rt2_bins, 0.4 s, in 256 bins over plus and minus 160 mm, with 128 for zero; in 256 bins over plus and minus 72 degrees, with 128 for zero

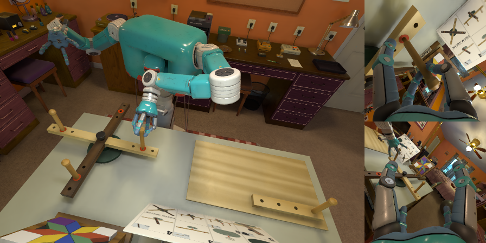R 372 -311 1114, 57 82 -7, 82 -57 -8, 126, tips 0 -73 123, 72 0 123, 0 72 123, -72 0 123. L 473 213 969, 73 25 -63, -35 94 -3, 10, tips 0 11 122, 75 0 122, 0 -13 122, -85 0 117. Base. Camera 802 525 1510, -63 -29 -72, -49 87 8

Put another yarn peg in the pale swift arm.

0 128 128 128 128 128 128 0 128 128 128 128 128 128 128 128 128 128 128 128 127 130 121 126 127 128 255 128 128 128 128 128 128 128 128 128 128 128 128 128 128 128
